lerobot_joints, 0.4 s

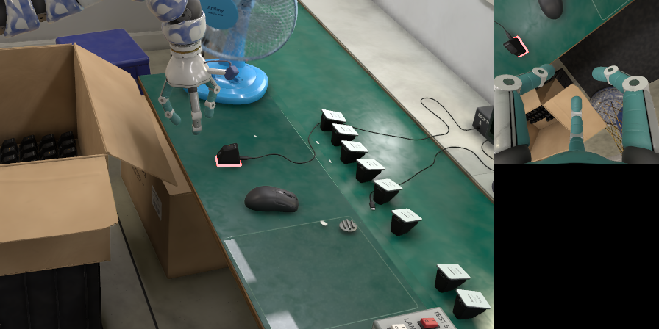R joints 88 15 -31 15 135 36 -36, 557 -770 227, 4 -11 -99, -92 38 -8, 57, tips 0 -43 147, 29 17 147, -29 17 147. Torso joints 706. Camera -745 -1380 1088, 78 29 -56, 39 -92 7
{"j1.pos": 88.0, "j2.pos": 14.6, "j3.pos": -30.6, "j4.pos": 14.7, "j5.pos": 134.6, "j6.pos": 36.0, "j7.pos": -36.0, "grip.pos": 40, "thumb_x.pos": 0.0, "thumb_y.pos": -42.6, "thumb_z.pos": 146.6, "index_x.pos": 29.3, "index_y.pos": 16.8, "index_z.pos": 146.6, "middle_x.pos": -29.2, "middle_y.pos": 16.8, "middle_z.pos": 146.7, "t1.pos": 705.6}

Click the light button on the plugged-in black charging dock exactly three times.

{"j1.pos": 87.4, "j2.pos": 15.4, "j3.pos": -30.4, "j4.pos": 12.8, "j5.pos": 137.0, "j6.pos": 33.7, "j7.pos": -56.8, "grip.pos": 30, "thumb_x.pos": 0.0, "thumb_y.pos": -30.9, "thumb_z.pos": 146.6, "index_x.pos": 27.2, "index_y.pos": 15.8, "index_z.pos": 146.7, "middle_x.pos": -27.1, "middle_y.pos": 15.8, "middle_z.pos": 146.7, "t1.pos": 705.3}
